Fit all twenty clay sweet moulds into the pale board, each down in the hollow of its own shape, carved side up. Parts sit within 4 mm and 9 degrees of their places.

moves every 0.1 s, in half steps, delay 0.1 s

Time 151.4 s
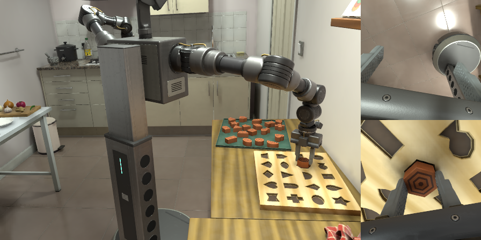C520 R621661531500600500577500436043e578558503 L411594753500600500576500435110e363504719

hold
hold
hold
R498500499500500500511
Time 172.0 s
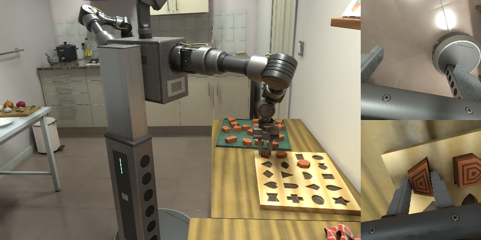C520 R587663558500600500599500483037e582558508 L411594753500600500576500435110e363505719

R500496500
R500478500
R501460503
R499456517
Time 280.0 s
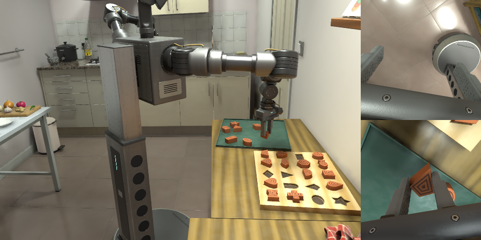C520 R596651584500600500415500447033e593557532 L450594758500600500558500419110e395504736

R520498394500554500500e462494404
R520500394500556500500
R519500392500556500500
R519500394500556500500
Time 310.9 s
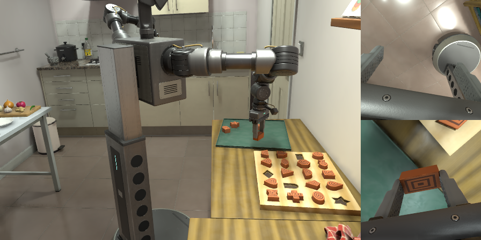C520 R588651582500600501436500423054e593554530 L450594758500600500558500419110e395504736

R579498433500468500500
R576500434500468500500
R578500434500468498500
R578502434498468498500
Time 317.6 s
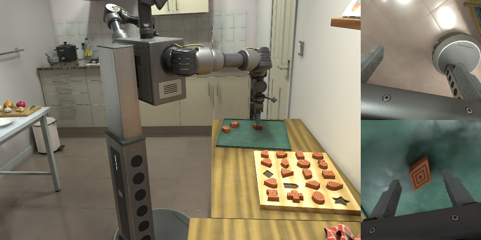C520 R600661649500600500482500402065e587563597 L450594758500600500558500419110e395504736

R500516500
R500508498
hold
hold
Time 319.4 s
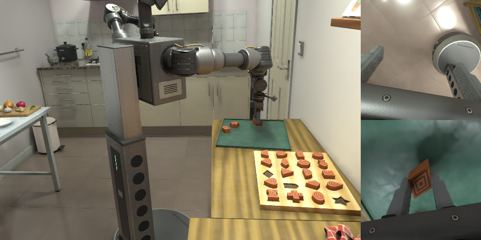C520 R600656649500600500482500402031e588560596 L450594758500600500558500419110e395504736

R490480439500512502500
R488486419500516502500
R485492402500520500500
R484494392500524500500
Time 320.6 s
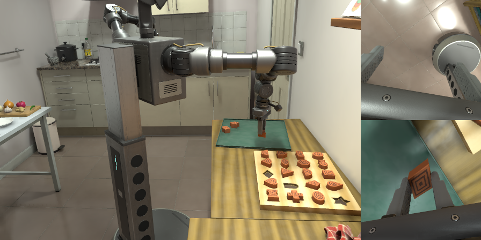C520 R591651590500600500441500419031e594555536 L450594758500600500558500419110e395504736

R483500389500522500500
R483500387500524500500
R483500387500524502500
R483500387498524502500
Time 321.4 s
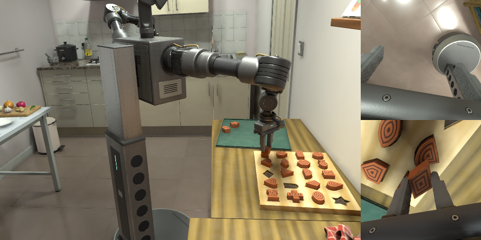C520 R584651542500600500417500444031e569556489 L450594758500600500558500419110e395504736

R486506404500520500500
R489510425498518500500e436506458
R492516450498514500500
R497518471500508500500
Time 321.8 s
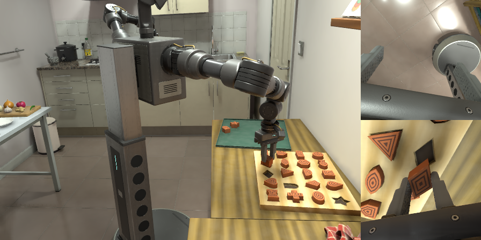C520 R580652521500600500409500458031e552557475 L450594757500600500558500419110e395504736

R498512486500504500500
hold
hold
hold
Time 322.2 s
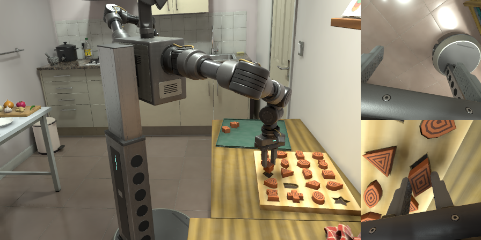C520 R580655517500600500408500462030e549557474 L450594758500600500558500419110e395504736

R500512500
R500524500
R500526500
R500522500
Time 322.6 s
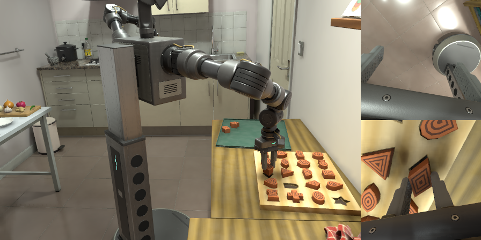C520 R580658517500600500408500462030e550557474 L450594758500600500558500419110e395504736

R500516500
R500510500
R500506502
hold
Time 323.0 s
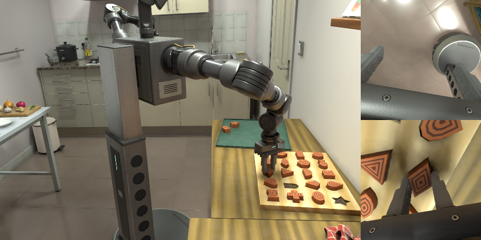C520 R580661517500600500408500462030e552558475 L450594758500600500558500419110e395504736

hold
hold
R500500500500500500511
hold
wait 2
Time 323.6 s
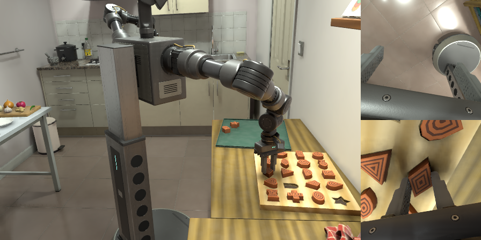C520 R580662518500600500408500462039e552558476 L450594758500600500558500419110e395504736

R500496500
R500478500
R500460502
R501456516
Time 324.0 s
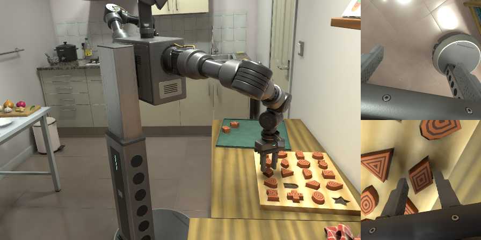C520 R580658518500600500408500462041e551557475 L450594758500600500558500419110e395504736

R506466536500502500506
R512476561
R514484584
R513490602
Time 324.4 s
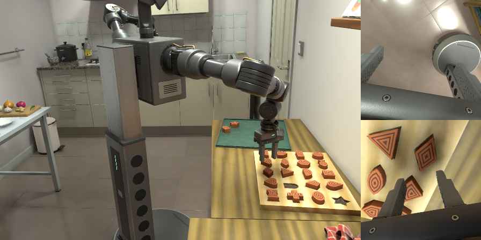C520 R582652527500600501407501463047e554557477 L450594758500600500558500419110e395504736

R509496609
R505498612e592494591
R501498610e584492600
R499498611500502500500
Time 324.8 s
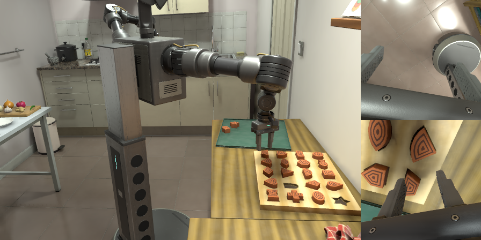C520 R583651550500600500407500462047e573556494 L450594758500600500558500419110e395504736

R495500611
R489500608
R485500609
R481500608
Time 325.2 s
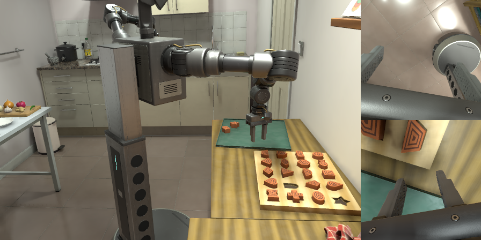C520 R582651574500600500407500463047e588556517 L450594758500600500558500419110e395504736

R479498610e533498624
R475500607500502500500e525496622
R472500605
R466500604
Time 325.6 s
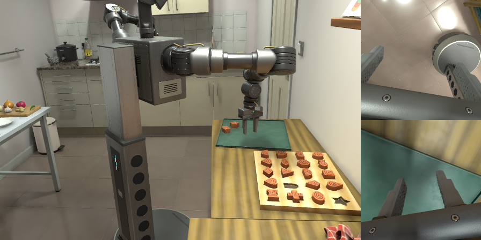C520 R577651597500600499407500464047e596556543 L450594758500600500558500419110e395504736

R462498603
R460500603
R456500604e483486621
R450502603502502500500e474478625
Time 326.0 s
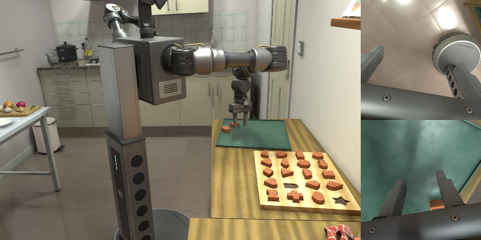C520 R569651620500600500407500464047e596558568 L450594758500600500558500419110e395504736

R450504599
R452512587
R460520568500500500500
R472528544
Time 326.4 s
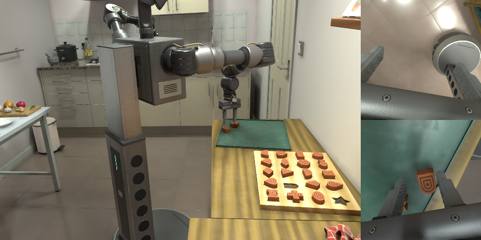C520 R558653640500600500406500465047e589556592 L449594758500600500558500419110e395504736

R483530526
R492520511
hold
hold
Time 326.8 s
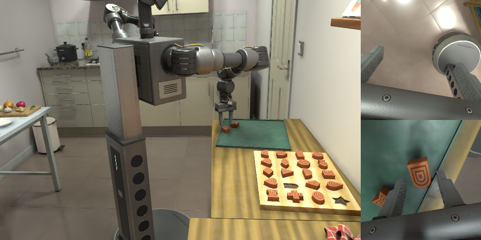C520 R555658645500600500406500465047e585561600 L450594758500600500558500419110e395504736

hold
hold
R502516500
R502530500
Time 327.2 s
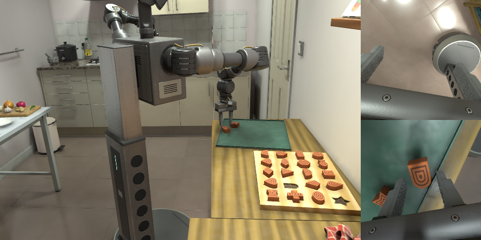C520 R555658645500600500406500465047e585561600 L450594758500600500558500419110e395504736

R500532500
R500524500
R500516500
R498508498
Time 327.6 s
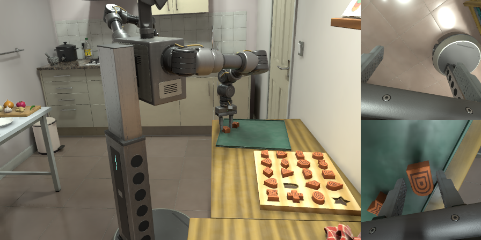C520 R555664645500600500406500465047e585566600 L450594758500600500558500419110e395504736

hold
R500500500
R500500500500500500477
R500500500
hold
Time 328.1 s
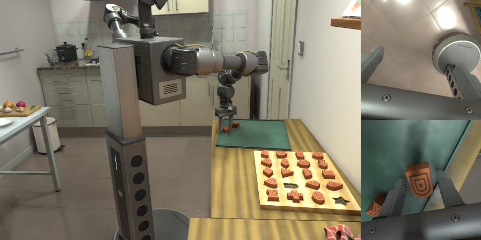C520 R555665645500600500406500465047e585567600 L450594758500600500558500419110e395504736

hold
hold
hold
R500486500500500500490e502484500
R500472500500500500490e504472499
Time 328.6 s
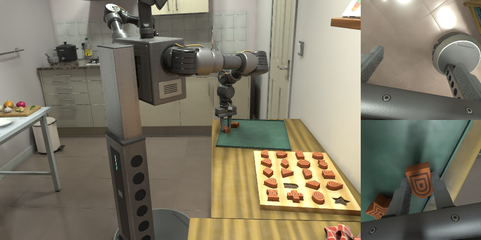C520 R555665645500600500406500465031e585567600 L450594758500600500558500419110e395504736

R500456500500500500490
R501450496500502500500
R507456485500506500500
R516468468500512500500
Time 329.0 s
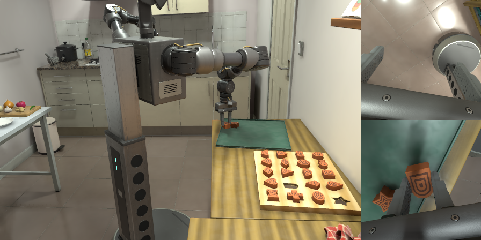C520 R555656644500600500406500466031e586560600 L450594758500600500558500419110e395504736

R528480446500520500500
R535486427500530500500
R540490410500538500500e532492408
R544494400500542500500e531490394
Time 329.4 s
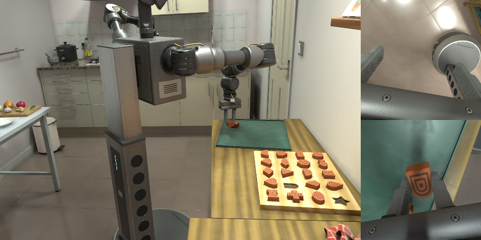C520 R560651634500600500402500480031e591557588 L450594758500600500558500419110e395504736

R544498396500542502500e523496388
R542500396500542502500e516498385
R540500397500542500500e508500384
R538500397500542500500e500498382
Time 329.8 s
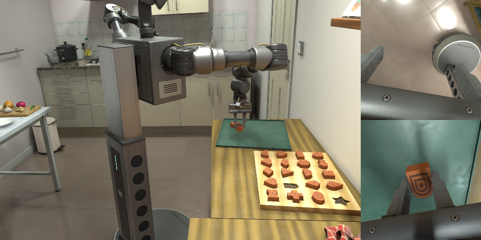C520 R570651612500600500401500511031e596555564 L450594758500600500558500419110e395504736

R534500396498542500500
R533500394498542500500
R533498394500542500500
R533500392500542500500
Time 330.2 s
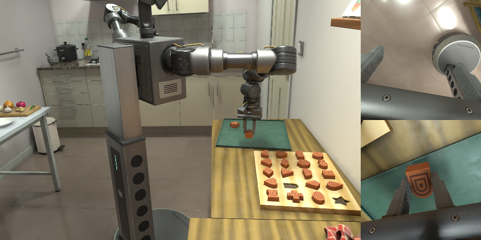C520 R578651590500600500409500542031e595555538 L450594758500600500558500419110e395504736

R531500394500542500500
R527500393500544500500
R525498393498544500500
R525498391498542500500
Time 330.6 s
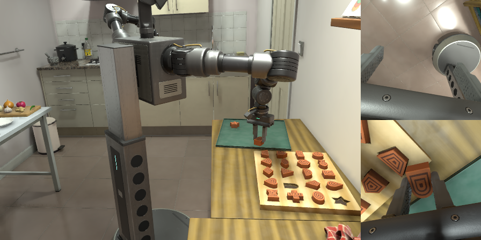C520 R584651567500600501427499568031e586556512 L450594758500600500558500419110e395504736

R523500390500542500500
R521500392500542500500
R519500390498542500500
R517500389498542498500
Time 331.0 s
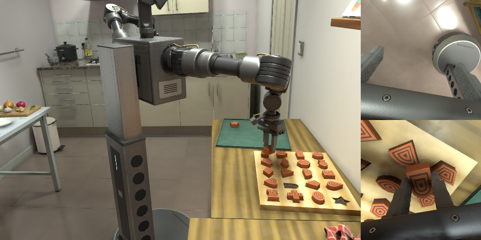C520 R589651543499600500452499588031e571556491 L450594758500600500558500419110e395504736

R515500389500544498500
R513498389500544500500e430506449
R511500388498542500500e436514458
R509504390498542500500e441512463
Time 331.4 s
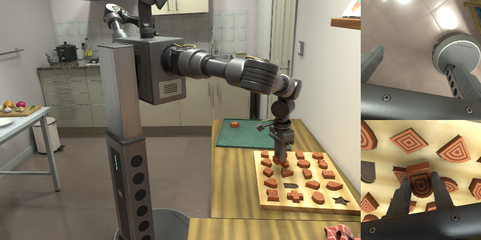C520 R593651519500600500482500598031e556557478 L450594758500600500558500419110e395504736

R507508404500538500500
R505512422500532500500
R505516448498524500500
R501516470498514500500
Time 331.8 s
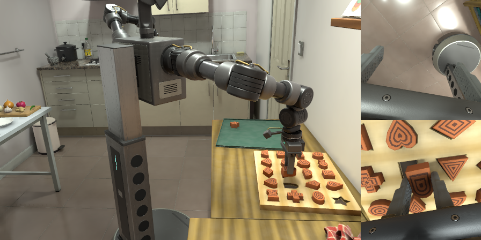C520 R594652499500600501510499599031e546558472 L450594758500600500558500419110e395504736

R500510486
hold
hold
hold
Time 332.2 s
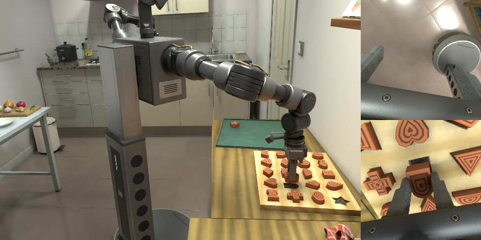C520 R594655494500600500517500599031e545558472 L450594758500600500558500419110e395504736

hold
hold
R502500502
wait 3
R500514500
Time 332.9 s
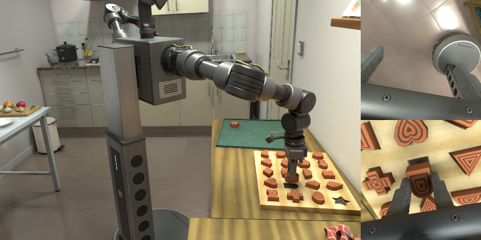C520 R595655495500600500516500599031e546558472 L450594758500600500558500419110e395504736

R500528500
R498530500
R498524500
R500518500
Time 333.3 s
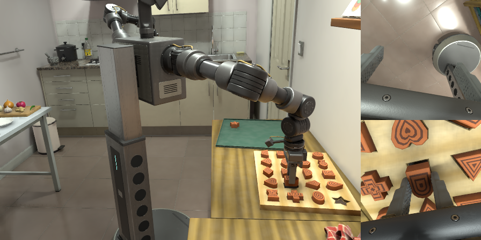C520 R595659495500600500516500599031e547558473 L450594758500600500558500419110e395504736

R500512500
R500506500
hold
hold
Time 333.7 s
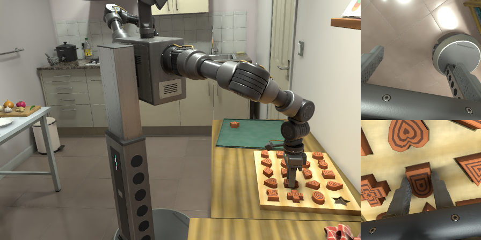C520 R594663495500600500516500599031e549558474 L450594758500600500558500419110e395504736

R500500500500500500511
hold
hold
hold
R500496500
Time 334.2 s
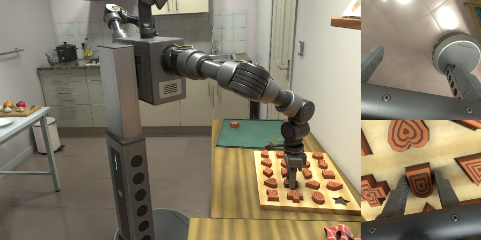C520 R595663495500600500516500599042e549558474 L450594758500600500558500419110e395504736

R500478500
R498460502
R497454516500498500500
R494460535500494500521
